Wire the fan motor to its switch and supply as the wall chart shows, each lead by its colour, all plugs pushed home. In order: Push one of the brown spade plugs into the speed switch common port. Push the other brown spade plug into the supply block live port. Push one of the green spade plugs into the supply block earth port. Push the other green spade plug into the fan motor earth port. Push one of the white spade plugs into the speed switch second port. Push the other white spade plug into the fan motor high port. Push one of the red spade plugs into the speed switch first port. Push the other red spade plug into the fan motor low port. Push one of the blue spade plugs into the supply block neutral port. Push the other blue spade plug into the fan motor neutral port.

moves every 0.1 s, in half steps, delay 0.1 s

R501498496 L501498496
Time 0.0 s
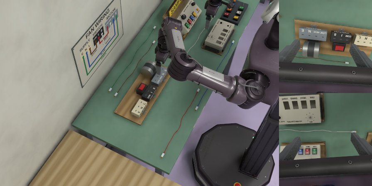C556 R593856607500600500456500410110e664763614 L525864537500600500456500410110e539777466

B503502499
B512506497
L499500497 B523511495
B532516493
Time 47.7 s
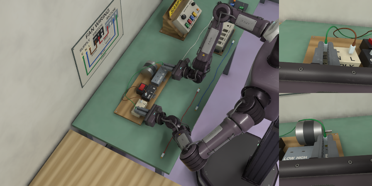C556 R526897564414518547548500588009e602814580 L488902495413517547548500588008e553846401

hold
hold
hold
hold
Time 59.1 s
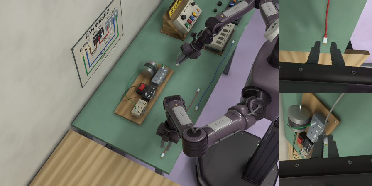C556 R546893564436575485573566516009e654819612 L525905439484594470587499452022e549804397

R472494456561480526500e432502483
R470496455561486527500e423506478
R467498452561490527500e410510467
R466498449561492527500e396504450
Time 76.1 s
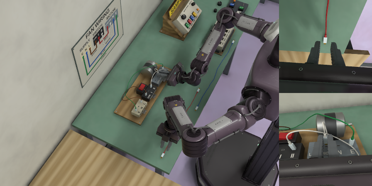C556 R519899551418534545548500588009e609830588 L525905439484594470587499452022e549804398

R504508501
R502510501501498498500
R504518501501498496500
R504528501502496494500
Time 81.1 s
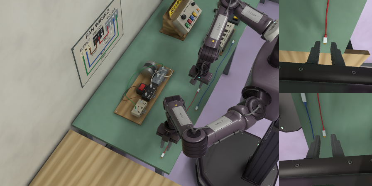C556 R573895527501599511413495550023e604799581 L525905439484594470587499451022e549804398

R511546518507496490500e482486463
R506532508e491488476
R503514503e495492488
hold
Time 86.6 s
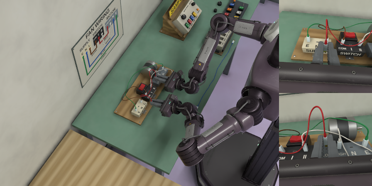C556 R516898544414518547548500588009e600827575 L509891499418535544547500588008e548832401

hold
R501500503 L504498501
R501504503501500503500
R501506503
R501504503501500503500
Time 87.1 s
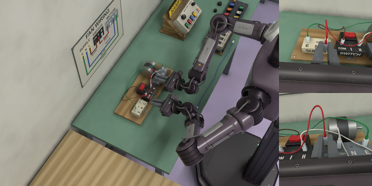C556 R515899545414517547548500588009e599828575 L509891499418535544547500588008e548832401

hold
hold
R504498501
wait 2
R503502499
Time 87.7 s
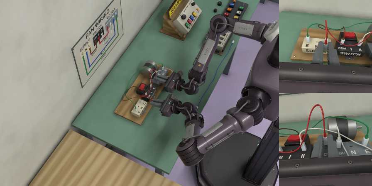C556 R515899545413516547548500588009e599828574 L509891499418535544547500588008e548832401

R504504499
R504506499
R503510499499498497500
R503518499499498496500
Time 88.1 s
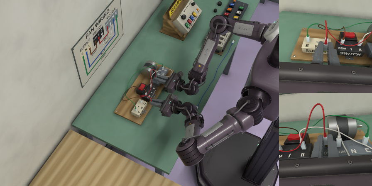C556 R516900545413516548548500588009e599828573 L509891499418535544547500588008e548832401

R504526499500496494500
R505532497501496492500
R505538497499496489500
hold
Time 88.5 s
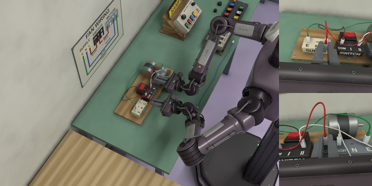C556 R516901544413515547547499588009e598828572 L510891499418535544547500588008e548832401

R505530497
hold
hold
R504518499496498492500
R504508501497500497500
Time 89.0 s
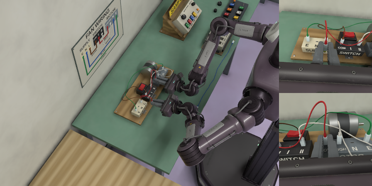C556 R515902544413515546547499588009e598829572 L510891499418535544547500588008e548832401

R504502501496502499500
R504496501498504499500
hold
R504496501499500502500
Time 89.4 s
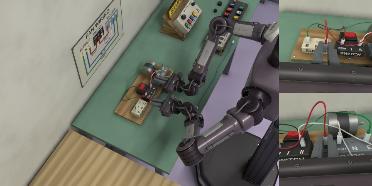C556 R515902545413516547548500588009e598829572 L509891499418535544547500588008e548832401

hold
hold
R504496501500500500514
hold
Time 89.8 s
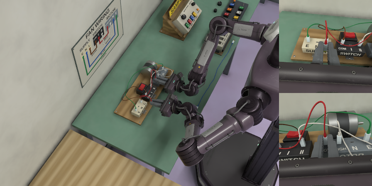C556 R515902545413516547548500588009e598829572 L509891499418535544547500588008e548832401

hold
hold
hold
hold
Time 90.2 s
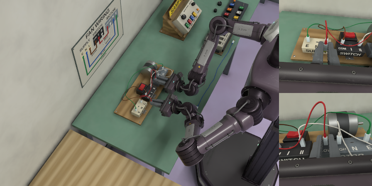C556 R515902545413516547548500588013e598829573 L509891499418535544547500588008e548832401

hold
hold
hold
R519496491
R537488482
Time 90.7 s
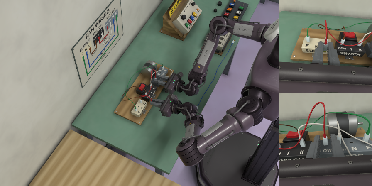C556 R516902545413516547548500588023e598829573 L509891499418535544547500588008e548832401

R552466474495494494500
R558442474493488487500 L505498504
R558430489492480479500 L515500517
R558434508490474472500 L527502536
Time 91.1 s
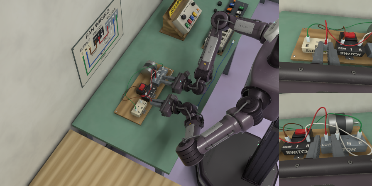C556 R526895539412522543544500590023e601823579 L509891499418535544547500588008e547832401

R564456524489470469500 L543504564
R570480531489468467500 L549506583499500502500
R573492534492466464500 L520516582e490552577
R575496534494464460500 L482522570
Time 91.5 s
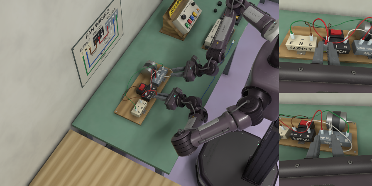C556 R540885543413545521523500597023e624816602 L517892512418535545548500588008e542839417

R578498533497460457500 L460518548
R580498534500460454500 L451512531
R577500535504460453500 L457508518
R577500535509458452500 L470504509
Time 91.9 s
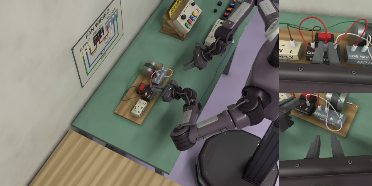C556 R556884551429571496494500600023e650811612 L510896525417535544547501588008e543845423

R578500537511458451500 L486502504
R578500537515458452500 L496500499
R577500535521458454500
R579500535525458455500e466460489 L501498498
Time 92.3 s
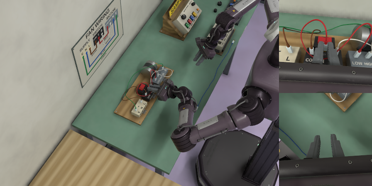C556 R573885559462591485462500592023e658805612 L506897526418535544548501588008e544846422

R580502538526458458500e462456486
R582504540529458461500e460450481
R586508540532460464500e459444477
R587516542533462468500e462450475
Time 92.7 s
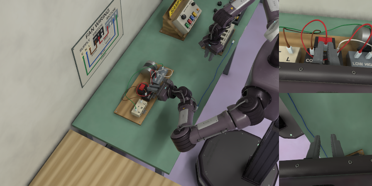C556 R591885567495600496434500575023e653796610 L506897526418535544548501588008e544846422

R581532542532464472500e457460476
R571548539530468478500e446476477
R550558528524476484500e437500480
R526562517516484490500
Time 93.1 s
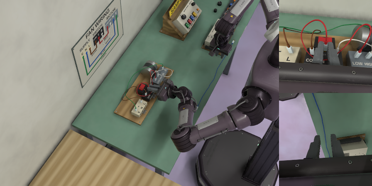C556 R609893576514597521416500555023e644788605 L506897526418535544548500588008e544846422

R510552509508492494500
R505532504
R504514501
hold
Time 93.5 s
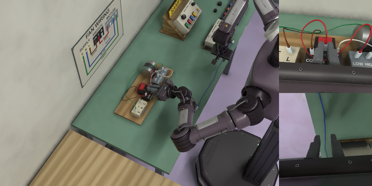C556 R612904579517594530412501548023e634792603 L505897526418535544548500588008e544846422

R501500498
hold
hold
hold
R501498496
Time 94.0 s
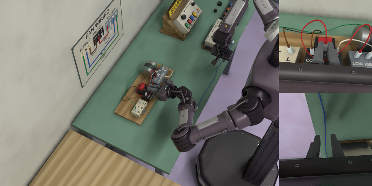C556 R612904579517594529412500548023e634793603 L506897526418535544548500588008e544846422

hold
hold
hold
L503504497502500501500
L503510497503500503500
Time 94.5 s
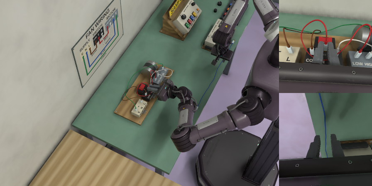C556 R612904578517594529412500548023e634792603 L506897526418535544548500588008e544846422

L505510497
L503506499
L501510498
L503514497498500499500
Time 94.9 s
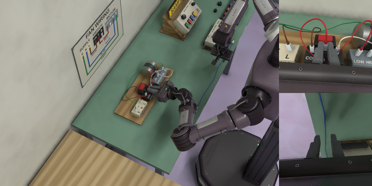C556 R612904578517594529412500548023e634792603 L506899526417533545548500588008e544846423

L504520495494500498500
L502532492493500496500
L503540490491500495500
L504548489487502494500
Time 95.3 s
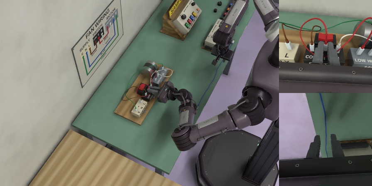C556 R612904578516594529412500548023e634792603 L506900526417533545548500588008e544847424

L504548489
R496500499
hold
hold
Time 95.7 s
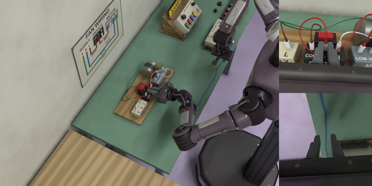C556 R612904578516594529412500548023e634793603 L506902526417533545548502587008e544848424

L502526492494498494500
L504512495497498495500
L503504497499500496500
L503496499503500497500
hold
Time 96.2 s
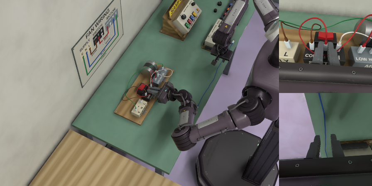C556 R612905578517594529412500548023e634793603 L506902526417533545548501588008e544848424

hold
hold
hold
L502494501500500500514
hold
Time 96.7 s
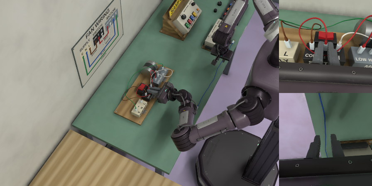C556 R612904578517594529412500548023e634792603 L506902526417534545548499588008e544848423

hold
hold
L503498499501500503500
L503502497
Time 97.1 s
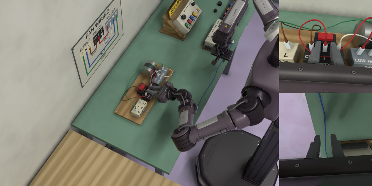C556 R612904578517594529412500548023e634792603 L506901526417534545548499588022e544847423

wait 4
L503500499
hold
hold
hold
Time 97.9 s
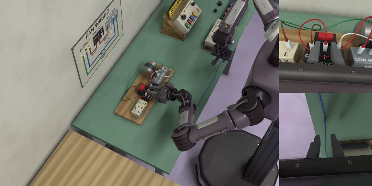C556 R612904578517594529412500548023e634793603 L506901526417533545548499588022e544848424

L518496489
L538490480500502500500
L551470472500512500500
L554450469500524500500
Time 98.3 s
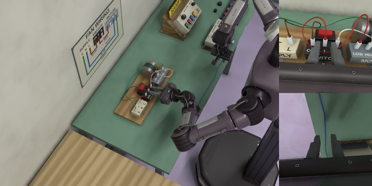C556 R612904578517594529412500548023e634793603 L511900523418534547550499587022e544847423

L543438478502538501500
L533440487502550501500
L542456488500560500500
L555474486498564499500e539432416
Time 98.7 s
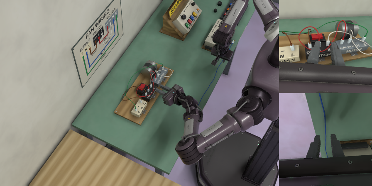C556 R612904578517594529412500548023e634793603 L520887519437533570574499567022e547835404

L561488486498566499500
L562496488494568498500
L562500488485566495500
L559500487477562495500
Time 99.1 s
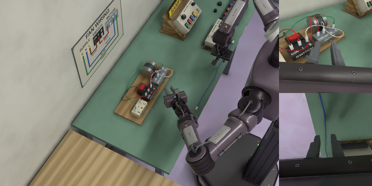C556 R612904578517594529412500548023e634793603 L532885516472535590596500529022e556824388

L557500486467558498500
L557500486460554502500
L556500488454550506500
L554500488450546512500
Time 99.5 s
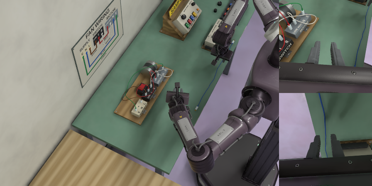C556 R612904578517594530412500548023e634793603 L546885513515558580598501481022e555818388

L554500488447540515500e443448581
L556502488445534520500e443438601
L557504486444522524500
L559508485445512527500
